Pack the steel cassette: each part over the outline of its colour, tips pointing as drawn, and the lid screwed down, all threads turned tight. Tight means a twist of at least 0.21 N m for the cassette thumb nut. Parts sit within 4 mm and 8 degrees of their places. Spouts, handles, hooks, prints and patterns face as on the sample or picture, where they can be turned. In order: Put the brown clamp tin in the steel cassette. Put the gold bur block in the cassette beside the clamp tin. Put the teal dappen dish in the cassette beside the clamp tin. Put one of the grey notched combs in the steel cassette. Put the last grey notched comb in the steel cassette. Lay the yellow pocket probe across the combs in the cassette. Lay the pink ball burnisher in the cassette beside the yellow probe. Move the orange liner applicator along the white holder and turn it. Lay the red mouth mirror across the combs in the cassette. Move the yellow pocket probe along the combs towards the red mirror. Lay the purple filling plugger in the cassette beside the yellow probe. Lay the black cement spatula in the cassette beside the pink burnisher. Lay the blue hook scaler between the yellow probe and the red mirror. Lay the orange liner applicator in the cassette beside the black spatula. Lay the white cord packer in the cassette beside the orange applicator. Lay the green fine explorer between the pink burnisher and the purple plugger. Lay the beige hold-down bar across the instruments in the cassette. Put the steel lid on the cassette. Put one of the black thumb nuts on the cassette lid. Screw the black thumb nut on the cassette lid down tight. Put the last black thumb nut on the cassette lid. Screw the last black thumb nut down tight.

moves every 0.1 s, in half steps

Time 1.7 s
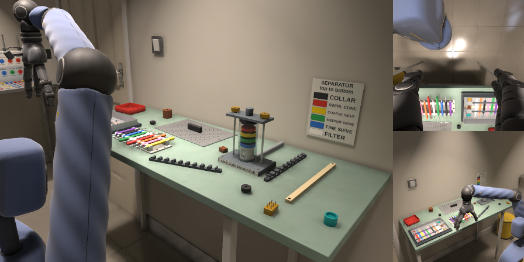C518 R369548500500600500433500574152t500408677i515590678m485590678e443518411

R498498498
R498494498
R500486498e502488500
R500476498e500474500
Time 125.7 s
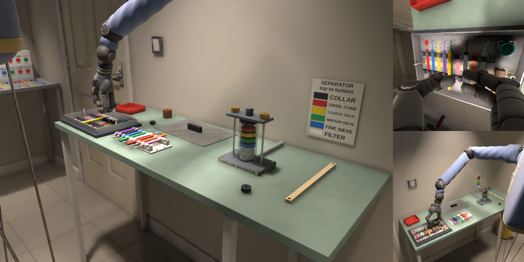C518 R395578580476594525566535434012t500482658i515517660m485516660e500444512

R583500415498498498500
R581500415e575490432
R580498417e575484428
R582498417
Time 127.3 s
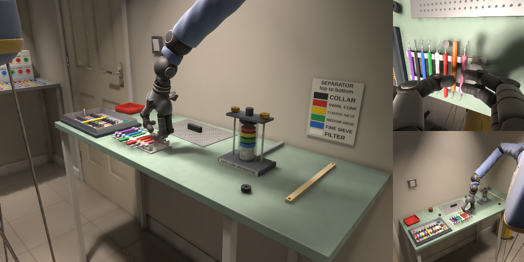C518 R461586516477595523567532434012t500482658i515517660m485516660e550442439

hold
R498498498
hold
hold
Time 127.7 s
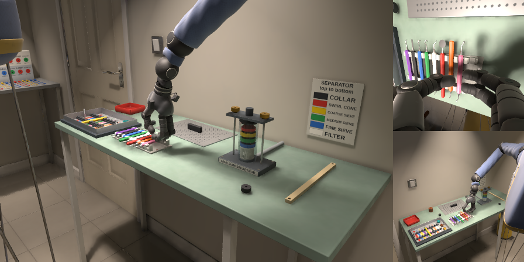C518 R462587515477595522568532434012t500483658i515517660m485516660e550442438

R494506499
R490516499498500498500
R492522499
R496520498
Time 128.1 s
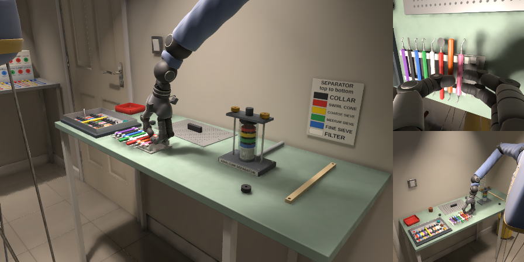C518 R460590515478595521568531433012t500483658i515517660m485516660e549444441

R498518496
R496514496
R498508496
hold
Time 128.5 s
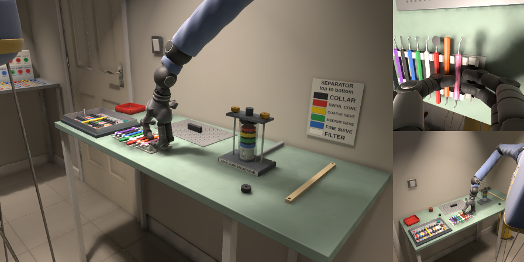C518 R460594515478595521568531433012t500483658i515517660m485516660e548445442

hold
Rt500505500i500495500m500496500
hold
Rt500501500i500495500m500496500
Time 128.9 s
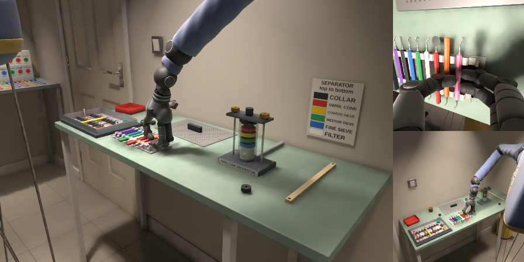C518 R460593515478595522568531433006t500485659i515513660m485513660e548445442

R498498498t500498500i500495500m500496501
Rt500501499i500499499m500499500
Rt500504498i500499499m500499499
Rt500506497i500499498m500499498
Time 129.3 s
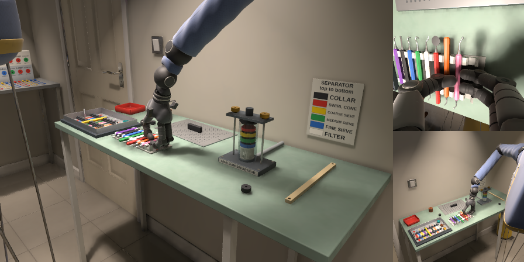C518 R460594515478595521568531433005t500485658i515512660m485512660e548445442

Ri500497498
Rt500505498i500496498m500497498
hold
Rm500497499
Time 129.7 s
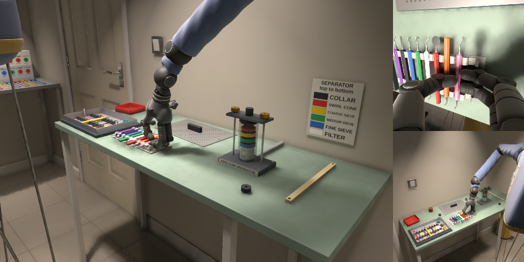C518 R460594515478595522568531433004t500486658i515512660m485512659e548445442

hold
hold
R498486498
R498470498
R498454498
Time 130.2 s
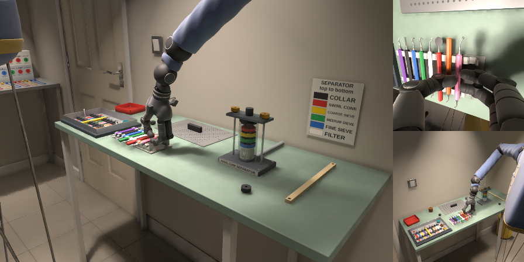C518 R460590515478595521568531433004t500486658i515512660m485512660e549444441

R492444505
R471444529e496482521
R443454552e483484566
R423474575500500500500
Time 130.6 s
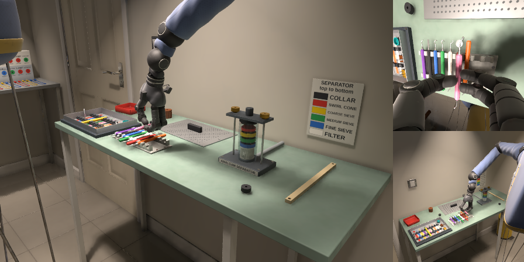C518 R453580523478595522568531433004t500486659i515512660m485512660e548441446

R416492583
R412498584
R412496582e447514604
R412496580502500502500e440510601
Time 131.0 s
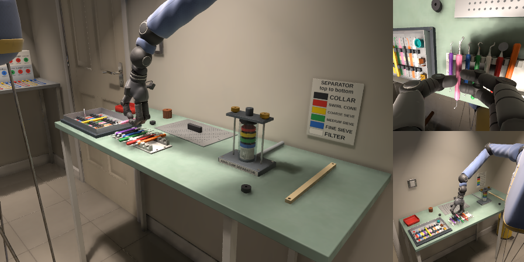C518 R434580541477595522567531433004t500486659i515512660m485512660e537443470

R412496584e436512597
R412498584e432516594
R412498584502500500500e431514588
R412498584e430512582
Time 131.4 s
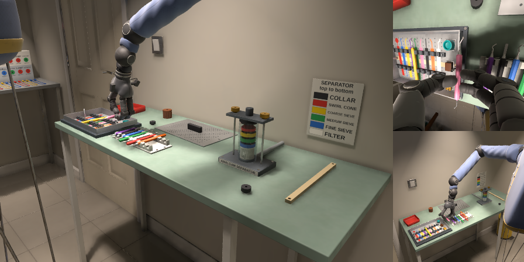C518 R418580557477595522567532433004t500486659i515512660m485512660e522446491

R414500584e426514578
R414508582504500500500e421516575
R414514580
R421522575
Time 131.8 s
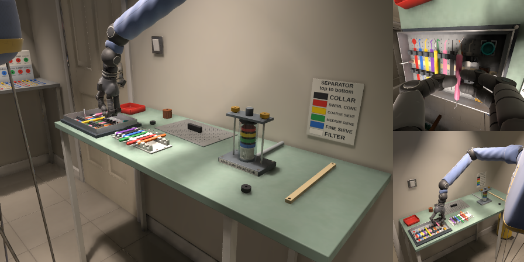C518 R397582578477594523568533434004t500486659i515512660m485512660e504449509

R431526566502502502500
R449522548
R467512530m500496498
R485504512
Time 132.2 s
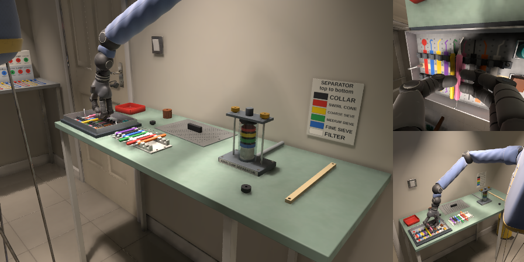C518 R388587588476594524567534434004t500486659i515512660m485512660e492454517

R496500500
hold
hold
R498512498502498500500
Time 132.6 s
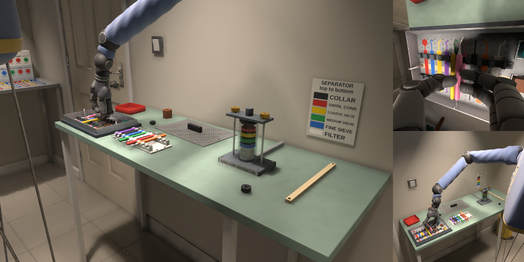C518 R388587588476594524567534434004t500486659i515512660m485512660e491454517

R496524498
R496526496
R498518498
R500516498
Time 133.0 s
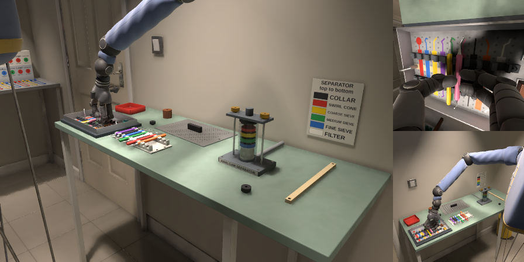C518 R388592588476594524567534435004t500486659i515512660m485512660e490458517

R498514498
hold
R498500498
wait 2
Rt500502499i500498499m500498499
R498498498t500501500i500499500m500499500
Rt500498500i500502500m500502500
Rt500497500i500503500m500503500
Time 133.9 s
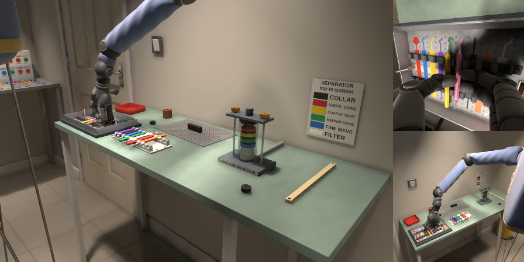C518 R388594588476594525567535434005t500485659i515513660m485513660e490459517

R498498498t500497500i500503500m500503500
Rt500498500
Ri500502500m500502500
Ri500502500
R498492498
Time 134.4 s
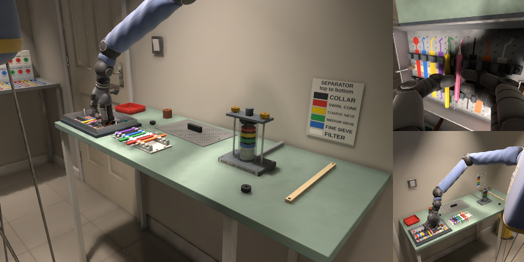C518 R388594588476594525567534434011t500482659i515515660m485515659e490459517

R498480498
R500466496500502500500e506478501
R501452494500504500500
R512450485498520496500
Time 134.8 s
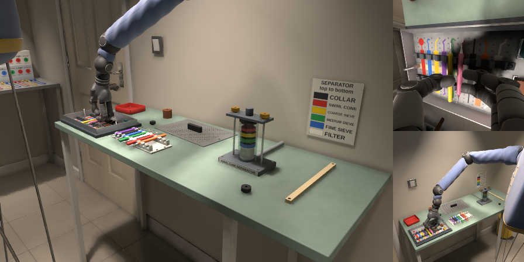C518 R388588587476594525566535434012t500482659i515516660m485516659e491455517

R530458465491546493500m500501501
R545472449485566492500e515508488
R552484442483576492500e509520489
R556494440481582494500e505520491
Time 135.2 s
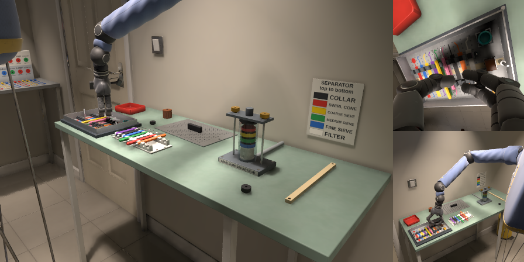C518 R397582578491597524533526409012t500482659i515516660m485517660e495455514

R560496439479586494500e507516491
R564498437478588498500e516514484
R563500435478588500500e528516475
R565500435478586504500e540516464
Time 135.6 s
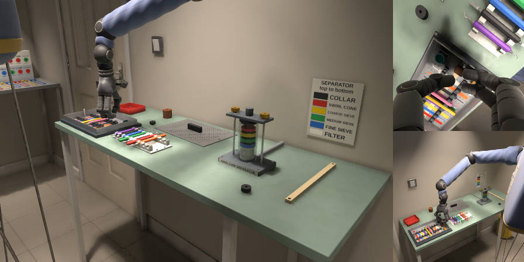C518 R411582564502599511471511405012t500482659i515516660m485517660e500458510

R565498435479586508500e553516450
R565498435481588512500e565518435
R567500434483588514500e576518420
R567498434486586516500e584514405
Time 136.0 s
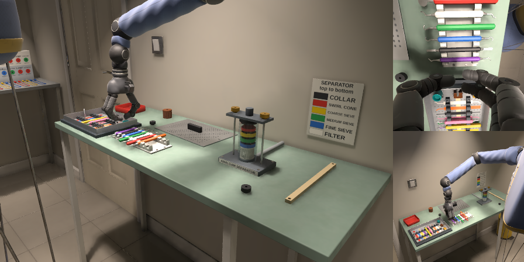C518 R425582551496600498419496441012t500482659i515516660m485517660e514461496

R565498435490586517500e591510388
R565498435494586519500
R563498435496584521500
R561500435500582520500
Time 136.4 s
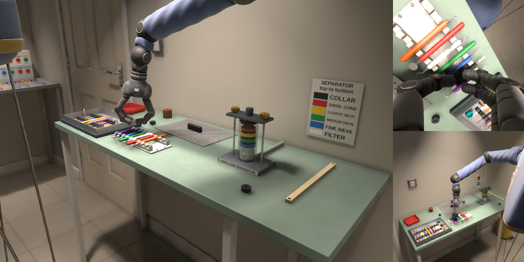C518 R439582537481598501402481501012t500482659i515516660m485517660e533462469

R559504435504580520500
R558506438506576517500e563484353
R551510446508568515500e549480370
R540512456507556511500
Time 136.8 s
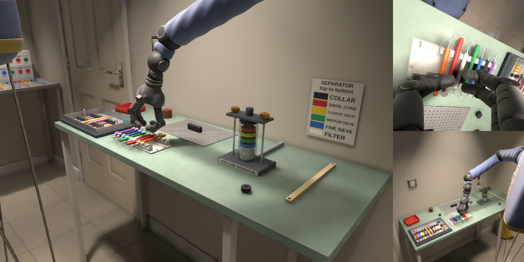C518 R452584525474595517420469552012t500482659i515516660m485517660e546460440

R525512469507538507500
R514508482505522506500
R505502491502510502500
hold
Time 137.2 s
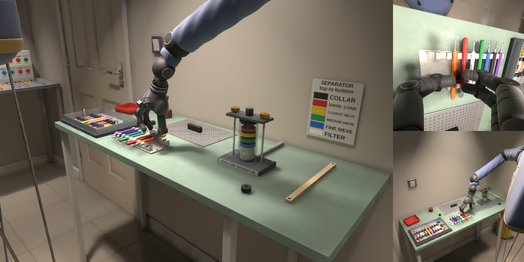C518 R456586521474593525433464565012t500482659i515516660m485517660e549459430

hold
R494510497
R491522493
R491526495
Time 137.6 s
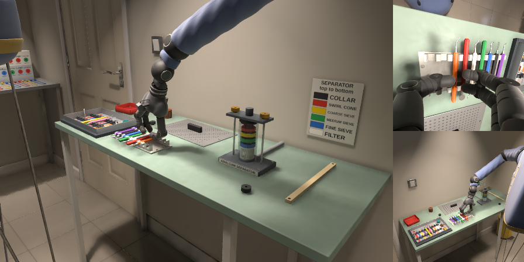C518 R456589520474593525433464565012t500482659i515516660m485517660e549460430

R494520497
R496518496
R498516498
hold
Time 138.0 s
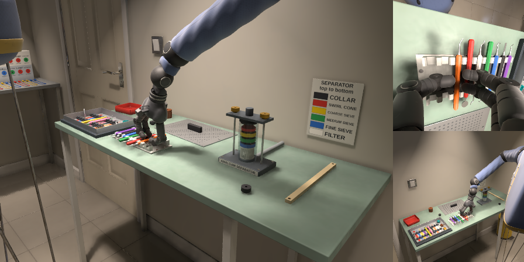C518 R455593520474593525433464565012t500482659i515516660m485517660e548462431

R498500498
hold
Rt500505500i500495500m500495500
hold
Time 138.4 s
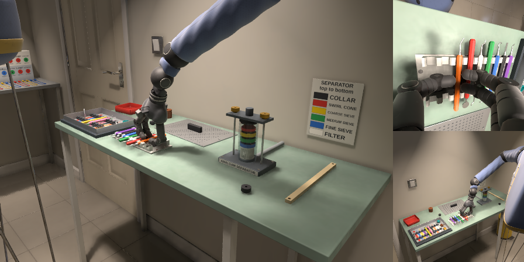C518 R455594520474593525433464565008t500484659i515514660m485514660e548463431

Rt500505500m500495500
Rt500500499i500501500m500499500
Rt500501498i500499499m500499499
Rt500503497i500497498m500497498
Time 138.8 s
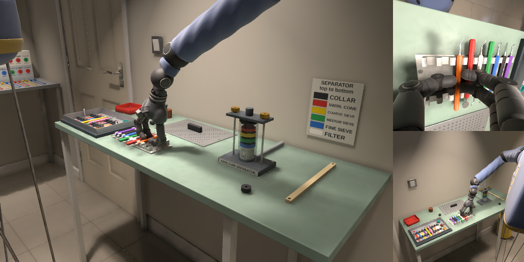C518 R455594520474593525433464565007t500485659i515514660m485513661e548463431

Rt500504497i500496498
Rt500504498
Rm500496498
hold
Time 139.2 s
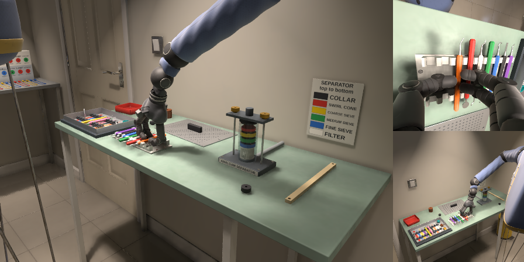C518 R455594520474593525433464565005t500485658i515513659m485513660e548463431

hold
R498486498
R500474496498500498500
R503468494489500489500
